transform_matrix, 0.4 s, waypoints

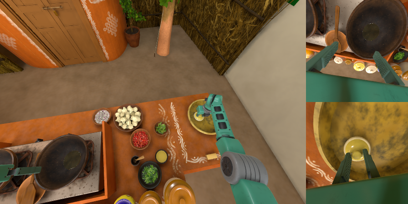R 513 -434 35, 0 0 -100, -16 -99 0, 33. L 310 520 335, 0 0 -100, 1 -100 0, 104. Base. Camera 264 -11 862, 46 -8 -88, -17 -99 0
right matrix: 0.986 -0.165 -0.001 0.513 -0.165 -0.986 0.001 -0.434 -0.001 -0.001 -1.000 0.035; gripper: 0.033
left matrix: 1.000 0.008 0.003 0.310 0.008 -1.000 0.000 0.520 0.003 0.000 -1.000 0.335; gripper: 0.104
base: 0.000 0.000 0.000

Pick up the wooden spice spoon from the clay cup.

right matrix: 0.993 -0.122 0.001 0.508 -0.122 -0.993 0.001 -0.423 0.001 -0.001 -1.000 0.109; gripper: 0.038
